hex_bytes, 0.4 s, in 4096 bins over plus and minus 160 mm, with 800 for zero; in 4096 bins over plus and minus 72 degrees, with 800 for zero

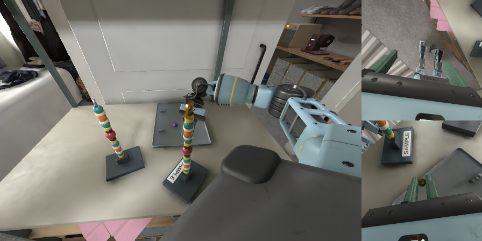R 25 408 390, -29 74 -61, -90 0 43, 18. L -267 178 -62, 0 100 0, 73 0 68, 110. Base. Head -43 40. Camera 465, 0 65 76, 100 0 0

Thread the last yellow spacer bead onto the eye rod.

BA896867C7687FF8AAE06800800800800800800000800800800800800
